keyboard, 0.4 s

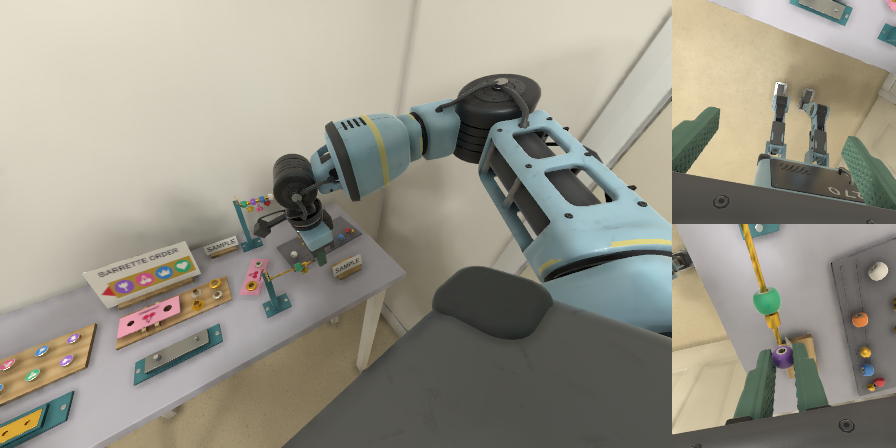R -39 391 343, 14 99 8, -50 0 86, 17. L -262 110 8, 0 100 0, 80 0 60, 110. Base. Head -37 40. Camera 1350, 0 65 76, 100 0 0

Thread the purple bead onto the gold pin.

R> a3 r2 s1 k1 x6
